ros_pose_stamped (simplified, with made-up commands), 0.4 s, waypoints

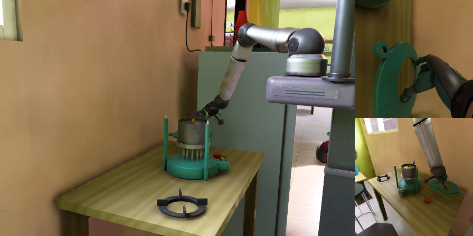R 635 -272 102, 46 -39 -80, 65 76 0, 67, tips 22 -14 122, 21 92 126, 7 43 74, -10 40 66, -21 39 59. Base. Camera -120 1161 470, 50 -85 -18, -86 -51 2
pose: {position: {x: 0.6348, y: -0.2717, z: 0.1022}, orientation: {x: 0.326, y: 0.890, z: -0.111, w: 0.300}}
gripper: {position: 0.0669}
thumb: {thumb_x: 0.0219, thumb_y: -0.0143, thumb_z: 0.1217}
index: {index_x: 0.0212, index_y: 0.0920, index_z: 0.1263}
middle: {middle_x: 0.0065, middle_y: 0.0432, middle_z: 0.0742}
ring: {ring_x: -0.0099, ring_y: 0.0400, ring_z: 0.0658}
little: {little_x: -0.0211, little_y: 0.0392, little_z: 0.0591}
base: {forward: 0.0000, left: 0.0000, turn_left: 0.000}

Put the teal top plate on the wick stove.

pose: {position: {x: 0.6284, y: -0.2469, z: 0.1909}, orientation: {x: 0.329, y: 0.890, z: -0.102, w: 0.300}}
gripper: {position: 0.0960}
thumb: {thumb_x: 0.0211, thumb_y: -0.0358, thumb_z: 0.1098}
index: {index_x: 0.0214, index_y: 0.1142, index_z: 0.1200}
middle: {middle_x: 0.0066, middle_y: 0.0432, middle_z: 0.0743}
ring: {ring_x: -0.0100, ring_y: 0.0399, ring_z: 0.0657}
little: {little_x: -0.0210, little_y: 0.0397, little_z: 0.0585}
